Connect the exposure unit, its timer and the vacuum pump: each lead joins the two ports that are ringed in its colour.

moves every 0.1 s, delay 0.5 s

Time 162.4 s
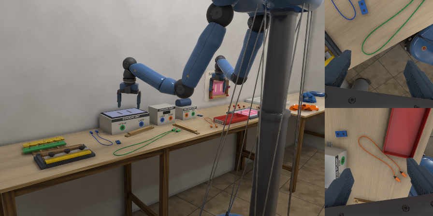C513 R607584745498599510583507445094e622548663 L454583595495600507600505492094e524551557

hold
B502497499
B506491496
B511482492
B516473489
B521465485
B525458482
B528453480
B530450479
B531448478
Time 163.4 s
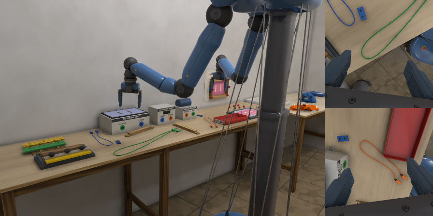C513 R611583751499599511582507443094e626548671 L455584605496600508599505490094e526551567

B530448478
B529450479
B528453480
B526457481
B523462483
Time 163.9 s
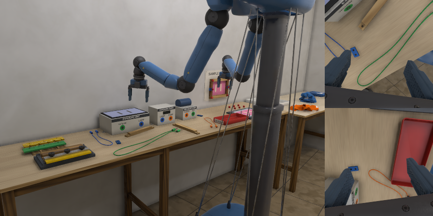C513 R633584782499599510577507437094e640548700 L465584648496600507598505482094e532551604

B519469487
B514477491
B508486494
hold
hold
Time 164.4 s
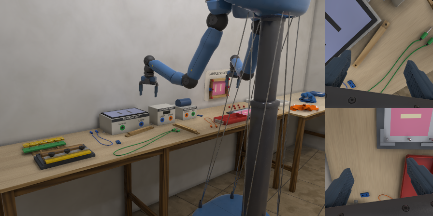C513 R655584810500599510572507431094e656548726 L478583689496600507597505474094e541551639

hold
R499498498 L499500498
hold
hold
hold
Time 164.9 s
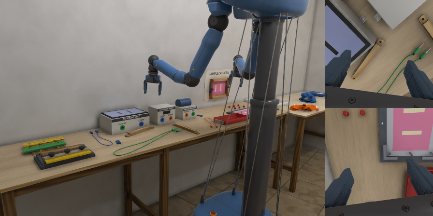C513 R662584816500599510571507430094e661548733 L483583699497600507596505472094e544551648

hold
hold
hold
R490503494499506502497 L505500501500505501500
R478508488498514503489 L512500506500511502492
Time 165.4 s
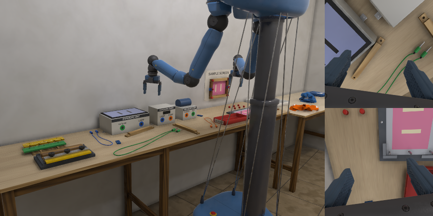C513 R661584816500599510571507430094e661548733 L482584699497600508596505472094e544551648

R465513479497523505500 L521501511500520503500
R455517471495531507488 L529501513500529504486
R452518465494534507500 L534500513499534505500
R453516461493536506492 L537500512499536506493
R456515457491537505500 L538500510500536506500
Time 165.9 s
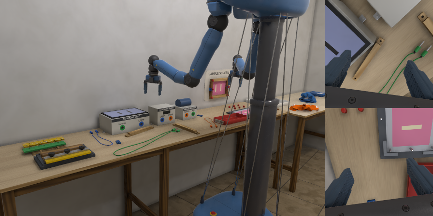C513 R657585813499600509563508423087e659549731 L485584699496600508593507465094e546551647

R458515454490537504492 L538500508499537505494
R461515452489537503500 L539503507498537505500
R464515450488538501492 L540507506498537505493
R468515447487537499500 L540511505497536503500
R471515445486536498494 L541516503496535502495
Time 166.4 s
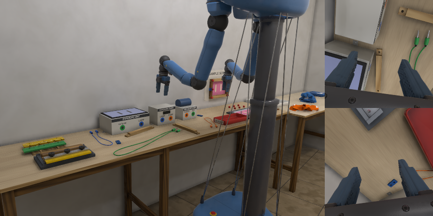C513 R629596790490600499495499400061e654555717 L505584707491599511546514413067e558555644

R473516444484534496500 L540522500495533502500
R475517443483532494497 L538525498495530501495
R479520443483529492500 L535528497494527499500
R482523443483526490500 L534530495494525499496
R484526443483521488500 L533530492494525499500
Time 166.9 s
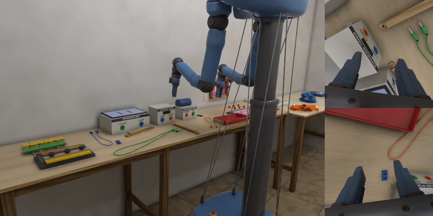C513 R611604761486598484432479430045e655558702 L528590710492599511478509403055e568558637

R487527444483517487500 L531529490494524498497
R492526446484516486500 L527525489495520498500
R496523450485514486500 L521520489496517499500
R499516463489510489500 L515514492497512499500
R501509478494506493500 L509508495499507499500
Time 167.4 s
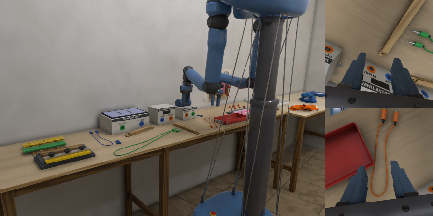C513 R601617729492591460404482477042e658559693 L547606707496600503432499426043e573559630

R501504490497503497500 L504504498
hold
L500500500500500500500
hold
hold
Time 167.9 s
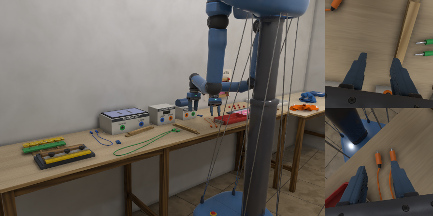C513 R599626710501583444400500498042e658559692 L556615703497600498417497445043e574559626

L500499500
hold
L500499501
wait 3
R500509495500499500482
R501520490
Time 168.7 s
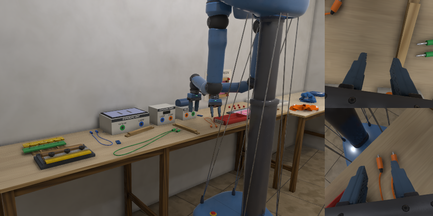C513 R599626709501582443400500499042e658559692 L556615703498600498417497445043e574559626

R501526489500498500500
R501527490
R500525493500499500500
R500520496
R500513499
R500508499
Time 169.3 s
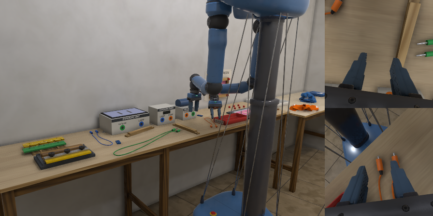C513 R600632706502582443400500497027e657559692 L556615703498600498417497445043e574559626

hold
hold
R500502499500500500476
hold
hold
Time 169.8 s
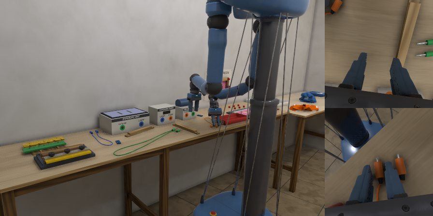C513 R600643703503582443400500496024e655559694 L556615703498600498417497445043e574559626

L500499500
hold
hold
hold
R501502499
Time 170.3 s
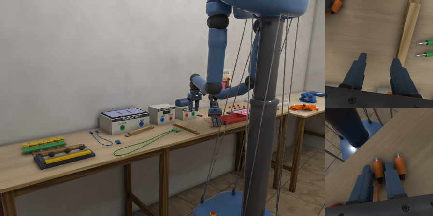C513 R600643704503582443400500496016e655559694 L556615703498600498417497445043e574559626

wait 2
R503492502501499502500 L505500501498503500500
R506480507502496504500 L513500503495506499500
R510467516504489508500 L523500505491511498500
R514461525506483513500 L532500507488516497500
R520472535509477517500 L539501509487519496500
R525487543512471520500 L541504510486520494500
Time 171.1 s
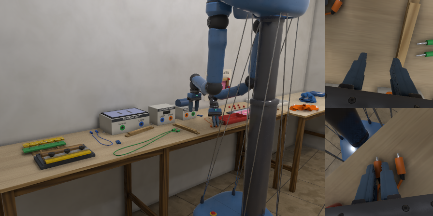C513 R600643704502582443400500495012e656559693 L557615703498600497416497445043e574559626

R526496546513468520500 L539510509486518494500
R526500546514468518500 L535516508487515494500
R525501544515468516500 L527519506490510494500
R523501540514470514500 L520519504493506496500
R517500530511478510500 L513514502496504497500
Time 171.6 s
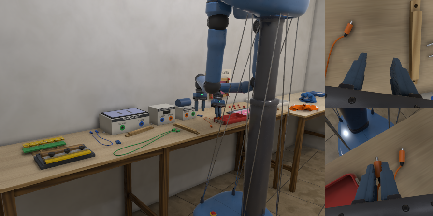C513 R607627717497588453409478465012e663559687 L573616706499598478404493472043e575557642

R510500519508486506500 L507508501498503498500
R504500509504493502500 L503504501
hold
R500500500
hold
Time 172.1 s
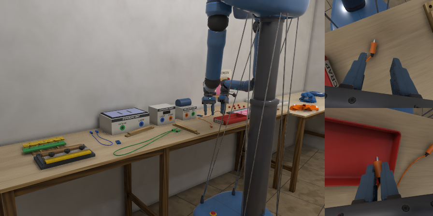C513 R620627741489595472453470417012e662559686 L589625710501591458400499494043e579553658

hold
hold
hold
L500501500
hold
hold
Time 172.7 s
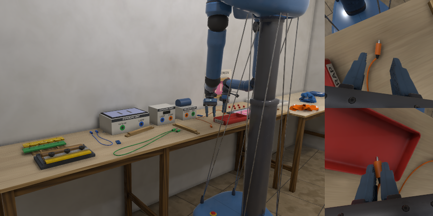C513 R622627744488596476462473411012e662559686 L590626710502590457400500496043e579552659

hold
L500509494500499500481
L500518489500497500500
L501525487500497500500
L501527488501497500500
L500524492
L500519496
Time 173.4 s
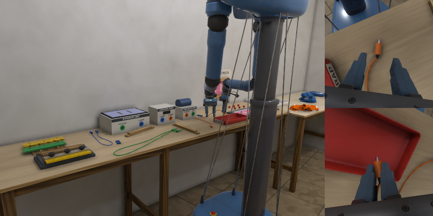C513 R622627744488596476462473412012e662559686 L590628710502591458400500495043e579552658

L500513499
L500508500
L500504500
hold
L500501499500500500476
